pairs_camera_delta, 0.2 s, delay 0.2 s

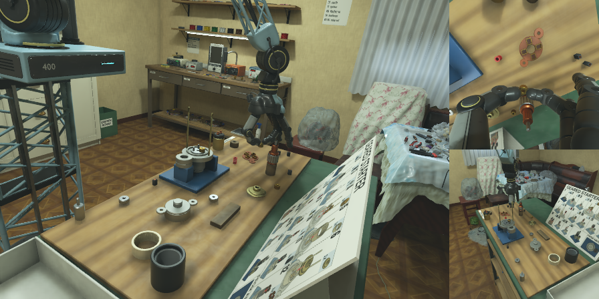R 126 -20 935, -7 92 39, 88 -13 45, 9, tips 0 -18 158, 30 101 173, 0 14 160, -30 100 174. Base. Camera 426, 10 -92 -38

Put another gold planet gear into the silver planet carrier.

position x=-81 y=-65 z=-68 rotation rx=+0.8 ry=-6.9 rz=-2.1 grip=-9 thumb thumb_x=+0 thumb_y=+3 thumb_z=-2 index index_x=+0 index_y=-1 index_z=+1 middle middle_x=+0 middle_y=-4 middle_z=-2 ring ring_x=+0 ring_y=+0 ring_z=+0 | base forward=+0 left=+0 turn_left=+0.0
